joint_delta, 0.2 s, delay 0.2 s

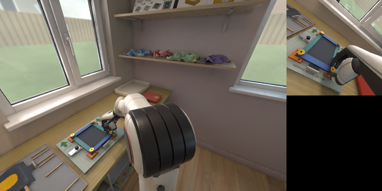R joints 23 -1 122 28 39 -72, 557 -111 864, 0 0 -100, 98 20 -1, 26, tips 22 43 176, 34 91 178, 8 90 177, -14 60 80, -31 59 72. Torso joints 359. Base. Camera 8 94 1452, 64 -59 -49, -68 -73 0

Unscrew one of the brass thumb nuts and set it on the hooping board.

R496507492497498507503t500498500i500501500m501501501r500497508l500497506 B500500500
